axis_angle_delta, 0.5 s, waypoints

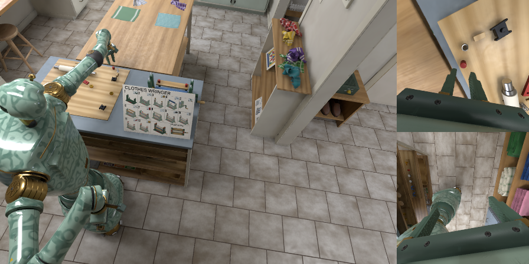R 340 -330 274, 1 -1 -100, 0 -100 1, 110. L 219 806 78, 0 0 -100, -78 -63 0, 28. Base. Camera 592 -565 1219, 14 53 -84, 99 -12 9

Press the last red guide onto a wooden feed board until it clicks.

right position: 0.1 -0.1 -0.1; rotation: 0.49 0.87 0.02 0.1
left position: 0.1 -0.1 0.1; rotation: 0.71 0.69 -0.14 0.1; gripper: 2.9
base: -0.9 0.7 -0.6
